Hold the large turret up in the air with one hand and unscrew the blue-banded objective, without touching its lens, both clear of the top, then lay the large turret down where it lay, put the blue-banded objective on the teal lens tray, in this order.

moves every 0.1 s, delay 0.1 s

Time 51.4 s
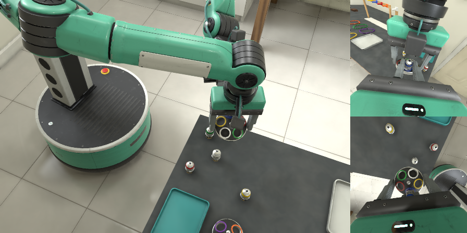C553 R532663362501600503402500518080e439592373 L533653368511541409401500488022e520582498

R493499505500537499500e495496496 L499497501500492500500
R494499505500529499500 L499497501500494500500
R497498504500516500500 L499497501499496500500
R499499502500505500500
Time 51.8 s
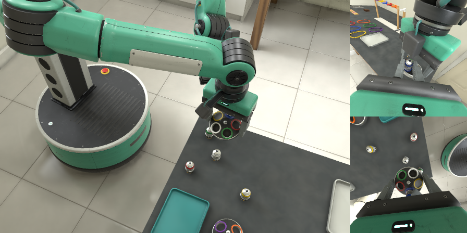C553 R529663363503600502418501557080e436589371 L533653368520541411402500478022e514575492

R500499502
hold
R500498502500499500500 L498497501500500500510
R500498501500495500500 L499496501500501500500
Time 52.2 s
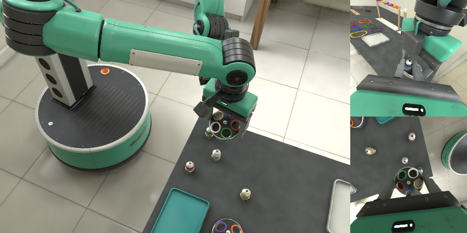C553 R529663363503600503418501558080e436589371 L533653368521541411403500478022e513574492

R502499500500488500500 L498497501499503501500
R505499500500474500500 L499498501499506501500
R508500499499461500500 L498498501500509500500
R509499501499455500500 L498499502500511500500
